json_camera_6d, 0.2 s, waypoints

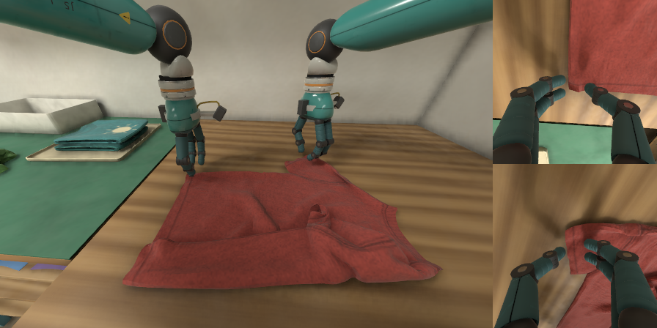R 165 -36 442, 4 86 51, 43 44 -79, 28, tips 0 -23 146, 12 22 147, -12 22 147. L -122 1 381, 0 84 54, 1 54 -84, 28, tips 0 23 145, 12 -22 146, -12 -22 147. Base. Head -6 34. Camera 256, 0 -82 -57
{"right": {"position": [0.165, -0.036, 0.442], "rotation": [0.900, -0.252, 0.355, 0.433, 0.442, -0.786], "gripper": 0.028, "thumb": [0.000, -0.023, 0.146], "index": [0.012, 0.022, 0.147], "middle": [-0.012, 0.022, 0.147]}, "left": {"position": [-0.122, 0.001, 0.381], "rotation": [1.000, -0.006, 0.007, 0.009, 0.539, -0.842], "gripper": 0.028, "thumb": [0.000, 0.023, 0.145], "index": [0.012, -0.022, 0.146], "middle": [-0.012, -0.022, 0.147]}, "base": [0.000, 0.000, 0.000], "head": [-0.099, 0.601]}

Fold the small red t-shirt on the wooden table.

{"right": {"position": [0.165, -0.025, 0.450], "rotation": [0.893, -0.256, 0.369, 0.447, 0.426, -0.786], "gripper": 0.028, "thumb": [0.000, -0.023, 0.146], "index": [0.012, 0.022, 0.147], "middle": [-0.012, 0.023, 0.146]}, "left": {"position": [-0.122, 0.011, 0.388], "rotation": [1.000, -0.001, 0.000, 0.001, 0.532, -0.847], "gripper": 0.028, "thumb": [0.000, 0.024, 0.145], "index": [0.012, -0.022, 0.146], "middle": [-0.012, -0.022, 0.146]}, "base": [0.000, 0.000, 0.000], "head": [-0.098, 0.600]}
